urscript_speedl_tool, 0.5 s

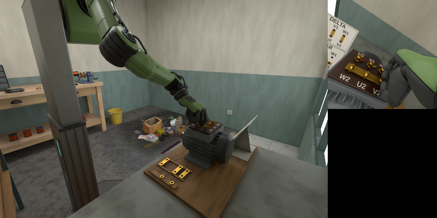R 146 280 599, 14 99 -5, 68 -13 -72, 0, tips 13 35 106, 19 58 108, 6 43 65, -10 41 57. Base. Camera 469, 0 32 95, 100 1 0

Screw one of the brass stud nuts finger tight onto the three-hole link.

speedl(in_tool([0.004, 0.000, 0.000, -0.26, 0.28, 1.46]), a=5)
rq_move(254)
set_thumb([0.000, 0.000, 0.000])
set_index([0.000, 0.000, 0.000])
set_middle([0.000, 0.002, -0.003])
set_ring([-0.002, 0.003, -0.003])
set_base([0.000, 0.000, -0.002])
